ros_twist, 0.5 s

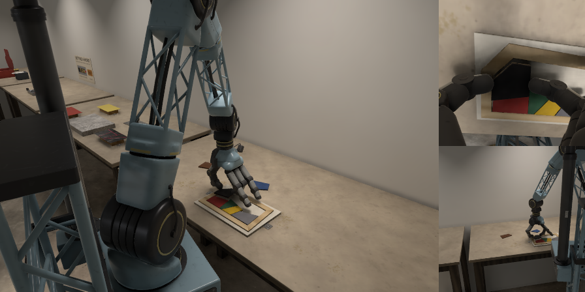R 428 314 29, 1 -3 -100, 34 -94 3, 47, tips 0 -37 159, 30 116 164, 0 33 160, -30 118 163. Base. Camera -39 -551 641, 42 82 -40, 88 -47 -3

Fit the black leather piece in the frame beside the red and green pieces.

twist: {linear: {x: 0.001, y: -0.001, z: -0.014}, angular: {x: 0.02, y: -0.01, z: -0.01}}
gripper: {position: 0.043}
thumb: {thumb_x: 0.000, thumb_y: 0.000, thumb_z: 0.000}
index: {index_x: 0.000, index_y: 0.000, index_z: 0.000}
middle: {middle_x: 0.000, middle_y: 0.000, middle_z: 0.000}
ring: {ring_x: 0.000, ring_y: 0.000, ring_z: 0.000}
cmd_vel: {linear: {x: 0.000, y: 0.000}, angular: {z: 0.000}}
